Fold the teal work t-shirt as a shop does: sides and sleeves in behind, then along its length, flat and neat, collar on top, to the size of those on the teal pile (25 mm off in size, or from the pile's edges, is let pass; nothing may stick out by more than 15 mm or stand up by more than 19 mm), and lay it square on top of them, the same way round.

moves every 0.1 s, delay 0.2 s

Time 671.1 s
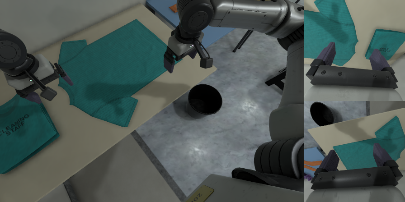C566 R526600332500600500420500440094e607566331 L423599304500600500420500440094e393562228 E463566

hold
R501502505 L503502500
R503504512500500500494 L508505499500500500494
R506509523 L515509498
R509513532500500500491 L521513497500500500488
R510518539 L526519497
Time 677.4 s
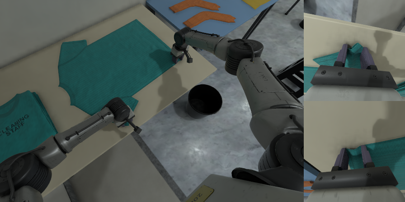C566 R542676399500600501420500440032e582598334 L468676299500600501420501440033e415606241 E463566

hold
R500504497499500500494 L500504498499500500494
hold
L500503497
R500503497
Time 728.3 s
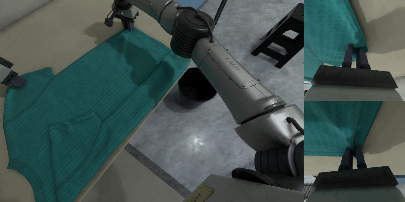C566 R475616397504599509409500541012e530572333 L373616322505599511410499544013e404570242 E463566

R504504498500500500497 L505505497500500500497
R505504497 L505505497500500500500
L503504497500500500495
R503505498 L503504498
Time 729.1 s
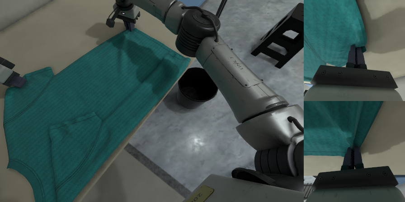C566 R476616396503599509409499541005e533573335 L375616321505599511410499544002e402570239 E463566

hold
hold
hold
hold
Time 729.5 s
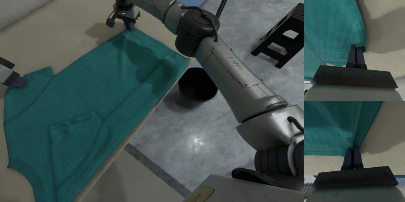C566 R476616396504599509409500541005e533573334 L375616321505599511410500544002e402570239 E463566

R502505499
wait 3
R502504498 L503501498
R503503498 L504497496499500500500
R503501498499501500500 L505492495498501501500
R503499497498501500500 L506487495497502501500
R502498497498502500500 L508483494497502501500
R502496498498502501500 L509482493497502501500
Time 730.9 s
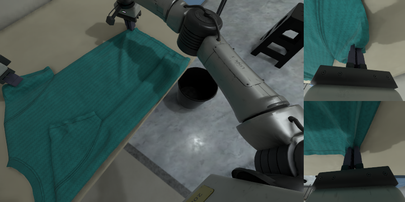C566 R478615395503600506410500544005e535572335 L380608317503600506412500547002e399565235 E463566

R504498497498502501500 L514487489498502501500
R503498497498503501500 L515487489498502501500
R503498497498502501500 L514488489498502501500
R503498497498502501500 L513491490498502500500
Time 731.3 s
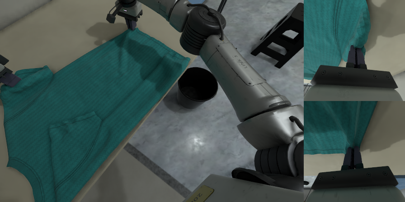C566 R479614394502600503412500547005e537572336 L385602313501600503414500550002e395562231 E463566

R503499498 L510494492
R502500499499501500500 L507496494499501500500e498493496
L504498497e499496497
Le500498501
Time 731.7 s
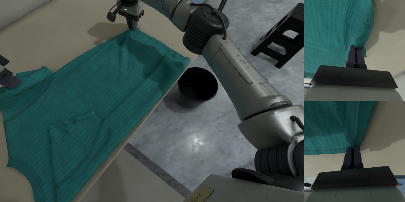C566 R480613393501600501413500549005e539572337 L390598309501600501415500552002e393560227 E463566

hold
hold
hold
hold
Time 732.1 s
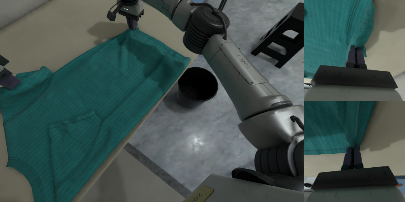C566 R480612393501600500413501550005e539572337 L391597308500600500415500553002e393559226 E463566

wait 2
R500498500 L501497499
R500496500500501501500 L503493497
R500493500500502501500 L505489495500501500500
R500492500500502500500 L507487494
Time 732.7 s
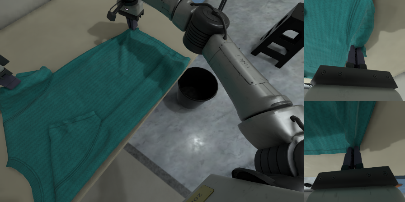C566 R480612393501600500413501549005e539572337 L391596308500600500415500553002e393558226 E463566

R500491499500502500500 L509484492500502500500
R500491499500503500500 L511483491500502500500
R501492499500503501500 L513485490500502500500
R501493499500503501500 L514487489499502500500
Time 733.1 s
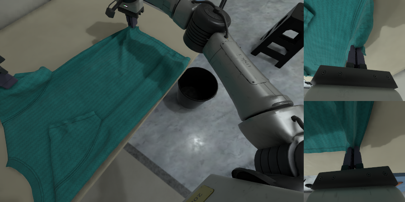C566 R480609393500600500414500552005e540571337 L394591305500600500416500554002e392556224 E463566

R503495498500503500500 L515488488500503500500
R504495497500504500500 L516489488500503500500
R505496496500504500500 L517491487500503500500
R506497495500503500500 L518491486
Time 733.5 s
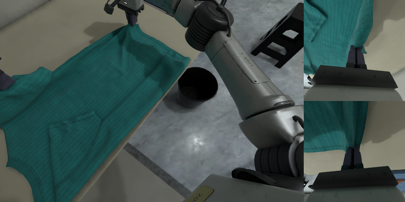C566 R481606392499600500417499555005e541570337 L400585301500600500418500557002e390554221 E463566

R507498495500503500500 L518493486500502500500e497493492
R506498495499503500500 L518495486499503500500
R505499495499502500500 L518497486
R505500496500502500500 L517499487
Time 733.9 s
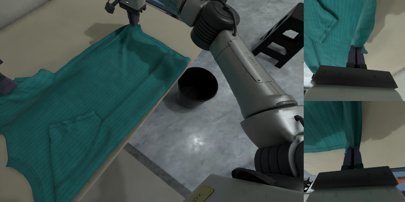C566 R483605390499600501420499559005e546570339 L407581295500600500420500560002e388552217 E463566

R505501496 L517503487
R505501496 L517506487500501500500
R505502497 L517509487
R505502497 L516510488
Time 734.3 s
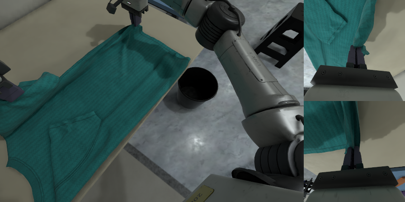C566 R485604388499600500421499562005e550571339 L414581289500600500421500561002e387551214 E463566

R504502497 L515511489
R504502497 L513511490
R502503498 L510509492
R502502499 L506507495
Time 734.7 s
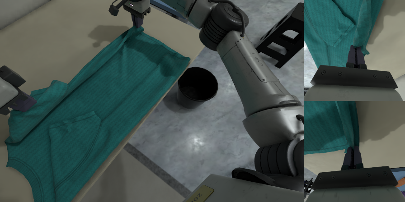C566 R487605387499600500421499562005e553572340 L421585284499600500421500562002e386553212 E463566

L503504498
R500500500 L501501499
hold
hold
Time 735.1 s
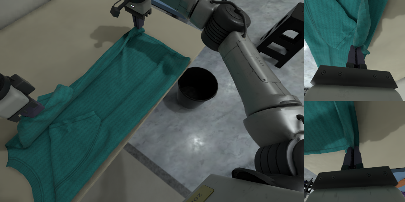C566 R488606386499600500421499562005e554573340 L424588282500600500421500562002e385555211 E463566

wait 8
R501501500 L502502499
R501501499 L504504497
R502502498 L506507495e499501498
R503502498 L508509493e499499497
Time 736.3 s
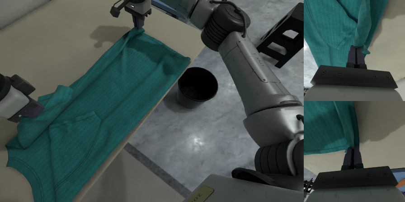C566 R488606386499600500421499562005e554573340 L424588282500600500421500562002e385555211 E463566

R503503498500500499500 L510511491e498502496
R503503498 L512512491500500499500
R503503497 L512513491
R504504498 L511514491
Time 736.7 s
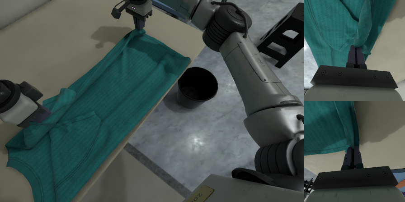C566 R489607385500600500421500562005e556573340 L428592279499600500421500562002e385555210 E463566

R504504498 L511515491
R503504497 L510515491
R503504497e505500501 L510515492
R503505498e505498501 L509515492
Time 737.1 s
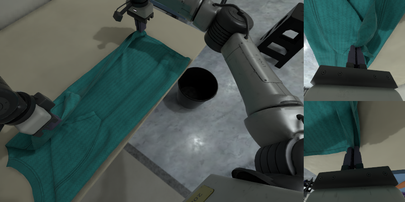C566 R490609384500600500421500562005e558575340 L432598275500600500421500562002e384559209 E463566

R503504498e506500500 L509515493
R503504498 L509515493
R503505498 L508515493
R502505499 L507514494
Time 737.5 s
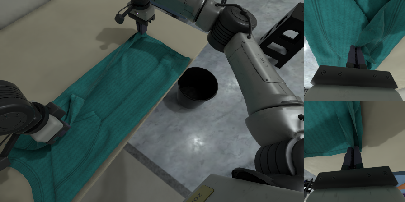C566 R491610383500600500421500562005e560574340 L436604272500600500421500562002e384562209 E463566

R502503499 L505510496
R501502499 L503507498
L501504499
R500501500
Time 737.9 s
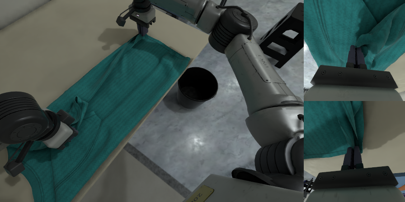C566 R492612383500600500421500561005e561576340 L439609269500600500421500562002e384565209 E463566

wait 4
R500500500500500500512 L500500500500500500517
hold
hold
hold
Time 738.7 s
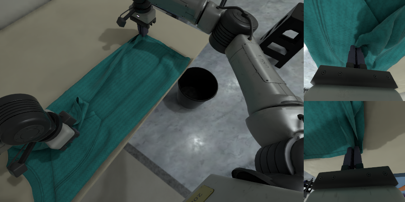C566 R492613382500600500421500561005e562576340 L439610269500600500421500562002e384565209 E463566

hold
hold
hold
hold
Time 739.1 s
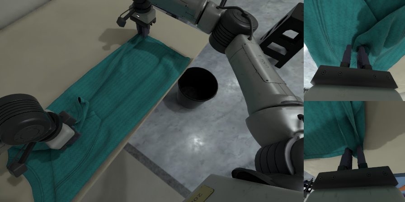C566 R492613382500600500421500562017e562576340 L439611269500600500421500562019e384565209 E463566

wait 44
R502500499 L501496499
R504500497 L502492499500500500505
R507500495 L502487499
R509500494 L501485500500501501514
R511501493499500500497 L499483502500505501500
R511502492499500500509 L496483505500510500512
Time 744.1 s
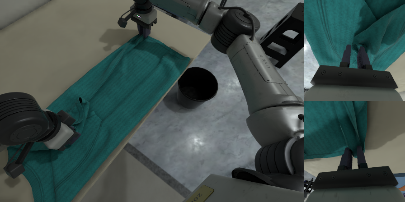C566 R494613381500600500421500562017e564576340 L440608269500600500421500562024e384564209 E463566

R511502492 L492484510500514500500
R511502492 L489485515500516500513
R510502493 L488488519500517500500e503492506
R510502494 L487491519500517500509
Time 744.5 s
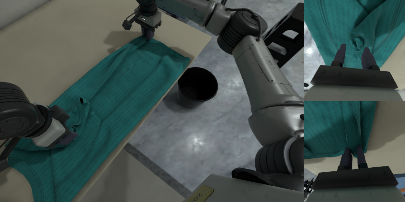C566 R498613378500600500421500562014e570577340 L438601271500600500429500571044e384560210 E463566

R509501494 L487496518500517500500
R509501493 L488499518500517500507
R508501493 L489501518500517500500
R508501494 L489501518501517500506
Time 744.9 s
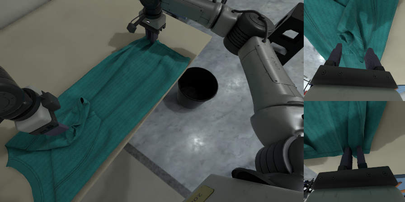C566 R502614375500600500421500561016e575578340 L433597279500600500449500586062e386558213 E463566

R508501495 L488501518501517500500
R508502495 L488501518500516500507
R507501495 L488502519500516500500
R507501495 L488502520500516500506
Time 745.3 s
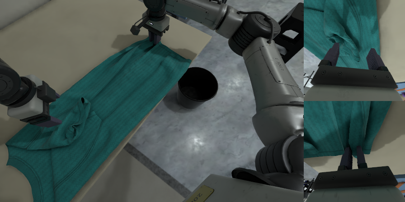C566 R506614373500600500421500562016e579578339 L428597286500600500471500596075e387560216 E463566

R506501496 L488503518501515500500
R505501497 L490503516501513501500
R503500497 L492503512500510501500
R502500497 L495502509500507500500
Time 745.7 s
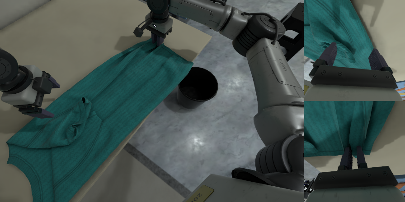C566 R508614371500600500421500562016e583579338 L423598294501600500494500600088e389561220 E463566

hold
R501501500 L499500501500501500503
hold
hold
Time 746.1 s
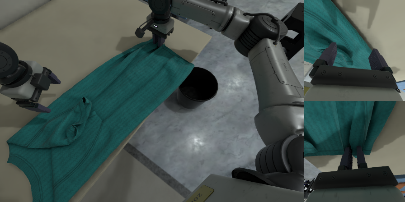C566 R509614370500600500421500562016e584579338 L421599298500600500505500600088e390562223 E463566

hold
hold
hold
hold
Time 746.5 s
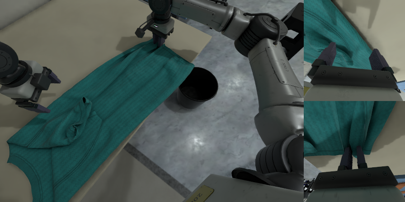C566 R509614370500600500421500562016e584579338 L421599298500600500505500600091e390562223 E463566

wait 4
R500501499
R500502499
R500503500
hold
hold
R501502499
hold
hold
R500502500
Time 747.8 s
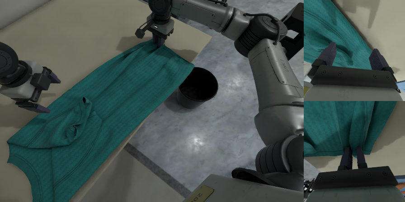C566 R509615370500600500421500561016e584579338 L421599298500600500505500600091e390562223 E463566

R497502503
R493502506
R488501511
R484501515
R482501517
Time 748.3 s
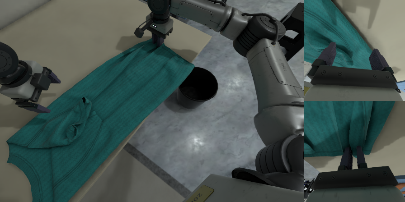C566 R508615371500600499421500561015e582579339 L421599298500600500505500600091e390562223 E463566

R482501517
R484501515
R486501513
R489501510
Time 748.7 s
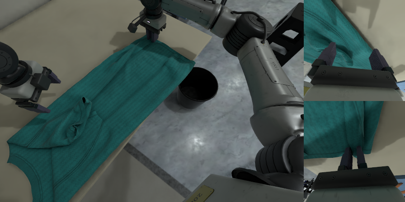C566 R502615378500600499421501561015e573579340 L421599298500600500505500600091e390562223 E463566

R493502506
R497502503
hold
hold
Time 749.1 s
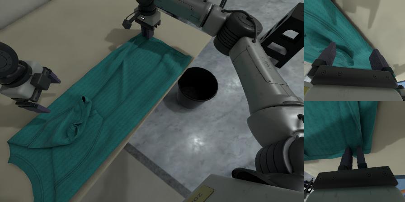C566 R497615382500600499421501561015e566578340 L421599298500600500505500600091e390562223 E463566

L500504500
L501508501
L502512501e500502500
L503514500
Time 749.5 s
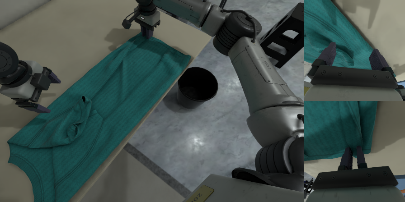C566 R497615382500600499421500561015e566578340 L421599298500600500505500600091e390562223 E463566

L503515499
L504516498500501500500
L508515496
L511514492
